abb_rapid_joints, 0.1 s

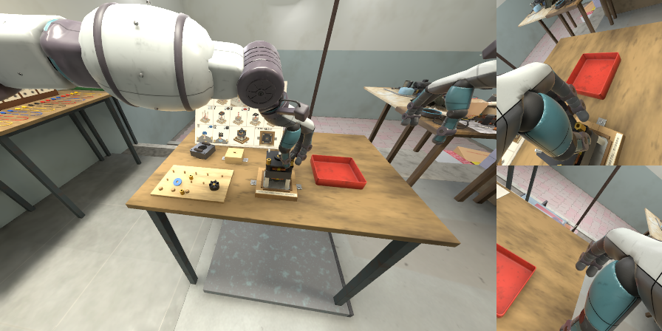R joints -13 105 64 108 83 -71 37, 726 -449 220, -1 0 -100, 100 -5 -1, 90, tips 22 3 153, 34 113 155, 9 113 154. L joints 147 33 -100 117 81 -55 45, 656 -88 141, -1 0 -100, -69 72 1, 15, tips 22 -40 153, 34 -76 155, 9 -76 154. Torso joints 277. Base. Head 4 38. Camera 264 6 419, 79 6 -61, 7 -100 0
T_ROB_R: MoveAbsJ [-12.6,105.1,64.3,108.2,82.7,-70.5,36.9], vmax, fine, tool0;
T_ROB_R: g_MoveTo 89.8;
T_ROB_R: Set_thumb [21.6,2.9,153.3];
T_ROB_R: Set_index [33.9,113.2,154.7];
T_ROB_R: Set_middle [9.4,112.9,154.3];
T_ROB_L: MoveAbsJ [146.6,32.8,-100.1,116.9,80.9,-54.7,45.0], vmax, fine, tool0;
T_ROB_L: g_MoveTo 15.4;
T_ROB_L: Set_thumb [21.6,-40.2,152.7];
T_ROB_L: Set_index [33.9,-76.1,154.5];
T_ROB_L: Set_middle [8.7,-75.8,154.5];
Set_torso [277.3];
Set_base [0.0,0.0,0.0];
Set_head [4.3,37.9];

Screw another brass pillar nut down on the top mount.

T_ROB_R: MoveAbsJ [-12.5,105.0,64.3,108.2,82.7,-70.6,36.8], vmax, fine, tool0;
T_ROB_R: g_MoveTo 90.2;
T_ROB_R: Set_thumb [21.6,2.5,153.2];
T_ROB_R: Set_index [33.8,113.5,154.7];
T_ROB_R: Set_middle [9.4,113.1,154.3];
T_ROB_L: MoveAbsJ [143.0,29.9,-94.9,119.3,70.1,-70.8,69.2], vmax, fine, tool0;
T_ROB_L: g_MoveTo 15.8;
T_ROB_L: Set_thumb [21.7,-39.9,152.8];
T_ROB_L: Set_middle [8.7,-76.7,154.4];
Set_torso [276.4];
